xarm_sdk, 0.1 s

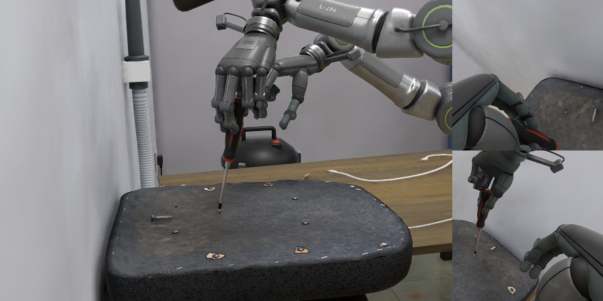R 828 -82 374, 27 41 -87, 70 54 47, 44, tips 18 24 148, 28 86 149, 8 86 149, -12 48 79, -26 47 71. L 874 165 411, 7 7 -99, -26 -96 -9, 19, tips 16 -37 147, 28 -71 148, 8 -75 149, -12 -51 66, -26 -50 60. Camera 677 1450 672, 16 -96 -23, -99 -15 -4
right.set_servo_cartesian([828.3, -82.4, 374.3, 151.7, -8.4, 131.8])
right.set_gripper_position(329)
right.move_thumb(18.0, 24.5, 147.8)
right.move_index(28.3, 86.5, 148.7)
right.move_middle(7.6, 86.4, 149.1)
right.move_ring(-11.6, 48.1, 78.6)
right.move_little(-25.6, 46.6, 71.1)
left.set_servo_cartesian([873.8, 164.9, 411.4, -174.8, -2.9, -15.4])
left.set_gripper_position(138)
left.move_thumb(16.1, -36.8, 147.4)
left.move_index(27.9, -71.1, 148.1)
left.move_middle(8.0, -75.2, 148.8)
left.move_ring(-12.3, -51.4, 66.3)
left.move_little(-26.1, -49.6, 60.3)

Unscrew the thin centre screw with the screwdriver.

right.set_servo_cartesian([828.7, -82.6, 374.0, 151.8, -8.4, 131.8])
right.set_gripper_position(330)
right.move_thumb(17.9, 24.3, 147.8)
right.move_middle(7.6, 87.1, 148.4)
right.move_ring(-11.6, 48.2, 77.8)
right.move_little(-25.4, 46.6, 71.2)
left.set_servo_cartesian([874.5, 168.2, 406.3, -174.8, -2.4, -20.2])
left.set_gripper_position(26)
left.move_thumb(20.1, -50.3, 143.9)
left.move_index(27.5, -66.7, 147.1)
left.move_middle(7.5, -67.7, 146.3)
left.move_ring(-12.6, -51.7, 65.8)
left.move_little(-25.2, -48.8, 60.9)
